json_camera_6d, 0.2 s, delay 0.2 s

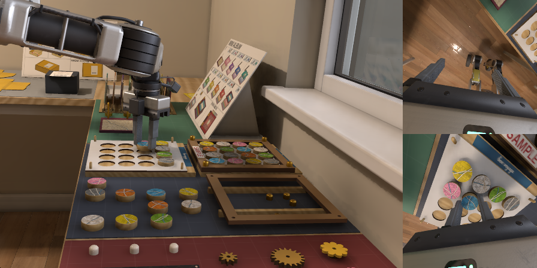R -140 19 1153, -7 96 27, 82 21 -54, 36. L -466 -243 1232, -7 96 27, 62 26 -74, 110. Base. Camera 384, 7 -96 -27
{"right": {"position": [-0.140, 0.019, 1.153], "rotation": [0.572, -0.185, 0.799, 0.817, 0.210, -0.537], "gripper": 0.036}, "left": {"position": [-0.466, -0.243, 1.232], "rotation": [0.784, -0.118, 0.610, 0.618, 0.256, -0.744], "gripper": 0.110}, "base": [0.000, 0.000, 0.000]}

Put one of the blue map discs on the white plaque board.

{"right": {"position": [-0.141, 0.029, 1.156], "rotation": [0.567, -0.186, 0.802, 0.821, 0.209, -0.532], "gripper": 0.000}, "left": {"position": [-0.466, -0.243, 1.232], "rotation": [0.784, -0.118, 0.610, 0.618, 0.256, -0.744], "gripper": 0.110}, "base": [0.000, 0.000, 0.000]}
